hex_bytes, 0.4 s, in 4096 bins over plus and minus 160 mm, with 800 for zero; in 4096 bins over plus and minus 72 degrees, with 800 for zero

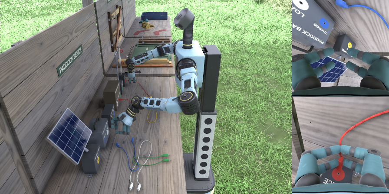R -160 945 1978, 2 94 34, 10 33 -94, 0, tips 19 -5 107, 19 5 107, -19 12 107, -19 -11 107. L -207 831 1075, -65 71 -28, 63 29 -72, 25, tips 19 21 109, 19 -21 109, -19 -21 109, -19 21 109. Base. Camera 977, -2 49 87, 100 4 0

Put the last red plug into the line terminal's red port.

7817DF8028188007FBFFF800800800800800800800800800800800800800800800800800800C64800800800800800800800800800800800800800800800
